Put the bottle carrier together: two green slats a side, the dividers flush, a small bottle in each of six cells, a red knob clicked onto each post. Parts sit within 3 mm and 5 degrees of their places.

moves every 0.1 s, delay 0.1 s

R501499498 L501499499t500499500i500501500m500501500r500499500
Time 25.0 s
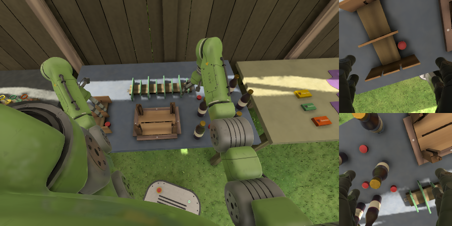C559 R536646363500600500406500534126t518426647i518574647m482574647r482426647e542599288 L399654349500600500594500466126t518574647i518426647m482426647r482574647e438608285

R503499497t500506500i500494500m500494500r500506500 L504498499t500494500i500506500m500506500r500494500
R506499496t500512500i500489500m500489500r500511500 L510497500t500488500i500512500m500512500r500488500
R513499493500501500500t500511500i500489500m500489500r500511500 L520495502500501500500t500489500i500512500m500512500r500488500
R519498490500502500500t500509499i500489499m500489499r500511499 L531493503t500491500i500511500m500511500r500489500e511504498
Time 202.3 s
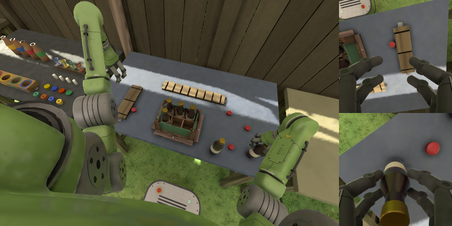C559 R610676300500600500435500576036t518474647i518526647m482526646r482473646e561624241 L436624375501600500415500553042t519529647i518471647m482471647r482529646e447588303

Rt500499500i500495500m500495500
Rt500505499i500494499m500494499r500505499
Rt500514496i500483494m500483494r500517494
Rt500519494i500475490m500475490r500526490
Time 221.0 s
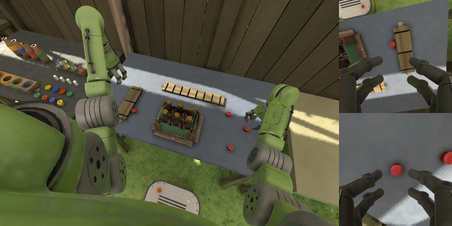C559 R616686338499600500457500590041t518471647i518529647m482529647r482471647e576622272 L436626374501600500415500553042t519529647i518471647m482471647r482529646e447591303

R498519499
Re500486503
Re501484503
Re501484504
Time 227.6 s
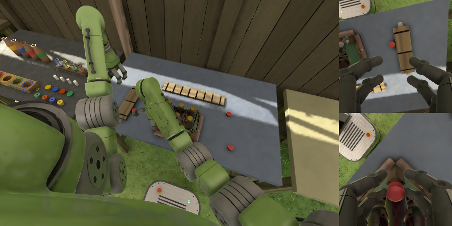C559 R479670340500600500457500590026t518479647i518521647m482521647r482478647e518621274 L436626374501600500415501553042t519529647i518471647m482471647r482529646e448591303

hold
Rm500494497r500506498
hold
R501501498
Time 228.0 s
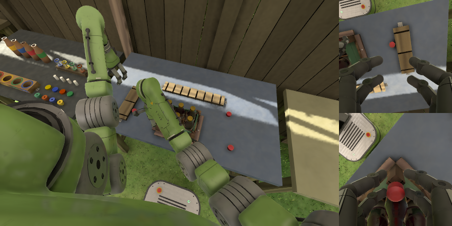C559 R479670340500600500457500590026t518479647i518521647m482521646r482478647e518621274 L436626374501600500415501553042t519529647i518471647m482471647r482529646e448591303

R502506498500500501500
R502510499
R502511499501500501500m500494499
R501508499t500494500i500506500m500500499r500501498
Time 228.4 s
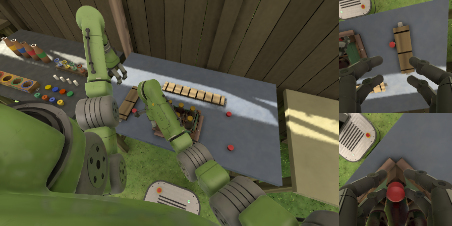C559 R480674340499600500457500590026t518479647i518521647m482521646r482478646e519623274 L436626374501600500415501553042t519529647i518471647m482471647r482529646e448591303

Rm500501499r500499498
Rm500502499r500498499
R501500499m500502500r500497500
Rr500497501
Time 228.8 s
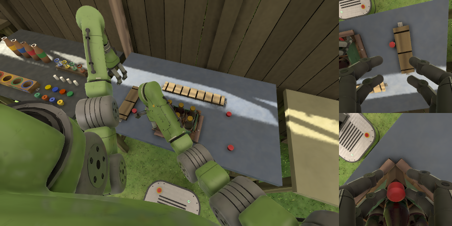C559 R480675340499600500457499590038t518473647i518527647m482524645r482477645e519623273 L436626374501600500415501553042t519529647i518471647m482471647r482529646e448591303

Rm500503501r500497501
Rr500497501
Rm500502501
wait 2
R500486498
R499476498500500499500t500503500i500497500m500497500r500502500
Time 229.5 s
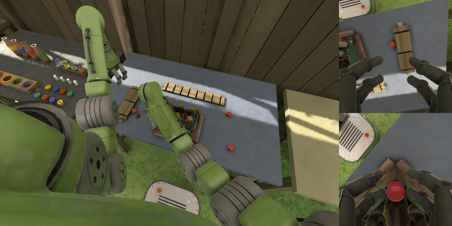C559 R480675340499600500457499590038t518473647i518527647m482527647r482473646e519623273 L436626374501600500415501553042t519529647i518471647m482471647r482529646e448591303

R499478498t500506500i500495500m500495500r500504500
R500490498i500495500
Rt500506500i500495500m500495500r500504500
Rt500506500i500495500m500495500r500504500
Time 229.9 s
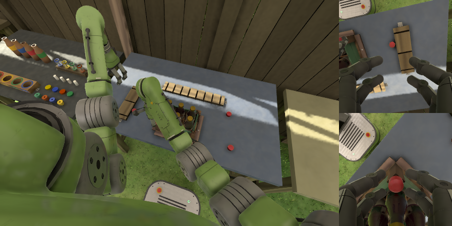C559 R479668340500600500457500590028t518479647i518523647m482523647r482476646e519621274 L436626374501600500415501553042t519529647i518471647m482471647r482529646e448591303

R501501499t500506500i500495500m500495500r500504500
Rt500506500i500495500m500495500r500504500
R501501499t500506500i500495500m500495500r500504501
Rt500506500i500495500m500495500r500504501
